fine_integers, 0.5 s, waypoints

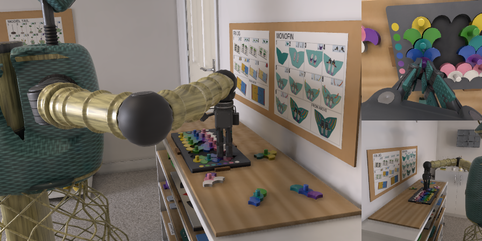R 612 -263 51, -1 0 -100, 29 96 0, 12. Base. Camera 329 -1420 479, 12 96 -26, 99 -13 -5
61250,-26261,5148,-4560,-31033,54,1173,0,0,0

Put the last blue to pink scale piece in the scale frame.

61216,-26243,5057,-4562,-31031,60,2673,3,0,1
